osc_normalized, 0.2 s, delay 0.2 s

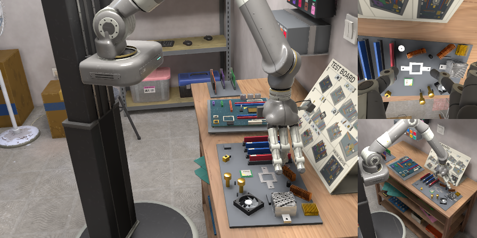R 627 -120 96, 3 -9 -100, 36 -93 9, 77, tips 0 -58 176, 30 122 159, 0 42 178, -30 121 161. Base. Camera 713 -1104 717, -33 83 -46, 94 34 -7

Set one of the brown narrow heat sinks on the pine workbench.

[0.044, 0.014, -0.005, 0.032, 0.001, -0.445, 0.41, 0.000, 0.045, 0.000, 0.000, 0.000, 0.000, 0.000, -0.025, 0.000, 0.000, 0.000, 0.000, 0.000, 0.000, 0.000]
